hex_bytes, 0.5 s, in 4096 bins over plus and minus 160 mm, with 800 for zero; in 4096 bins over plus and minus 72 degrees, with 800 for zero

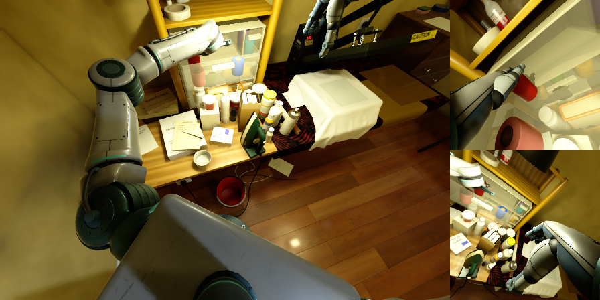R 236 196 443, 0 100 0, -6 0 100, 93, tips 15 -10 122, 21 103 119, 4 105 123, -13 105 119, -28 101 98. L -111 420 715, -10 98 17, 50 19 -84, 28, tips 56 -104 74, 27 -141 91, 4 -153 93, -18 -143 90, -39 -120 81. Camera 774, 0 87 50, 100 0 0

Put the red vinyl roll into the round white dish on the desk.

7FF80080080080080000080080080080080080080080080080080080080080080093E9C17BF800800800BCA8008008008008008007FF823827800800800800800800
